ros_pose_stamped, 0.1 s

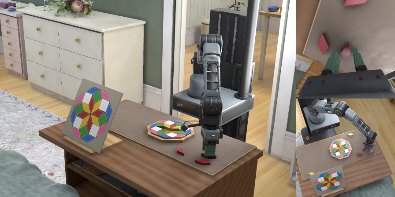R 508 372 41, 1 -1 -100, -69 -73 0, 37. Camera 1816 1235 861, -69 -63 -36, -68 74 1
pose: {position: {x: 0.5077, y: 0.3717, z: 0.0411}, orientation: {x: 0.929, y: -0.371, z: 0.006, w: 0.001}}
gripper: {position: 0.0369}

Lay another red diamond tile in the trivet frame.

pose: {position: {x: 0.5076, y: 0.3725, z: 0.0297}, orientation: {x: 0.929, y: -0.371, z: 0.003, w: -0.004}}
gripper: {position: 0.0179}
